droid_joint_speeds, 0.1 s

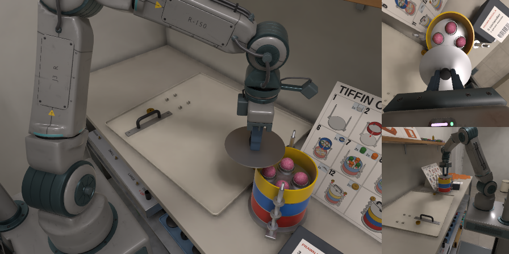R joints -35 25 -76 108 26 68 -3, 446 -180 221, 0 1 -100, -74 -68 0, 26. Torso joints 515. Base. Camera 55 -482 668, 45 62 -64, 79 -62 -5

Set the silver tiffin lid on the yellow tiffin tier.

[0.95, 0.43, 0.44, -0.66, 0.29, 0.28, -0.36, 1.00, -0.003, 0.000, 0.000, 0.00]
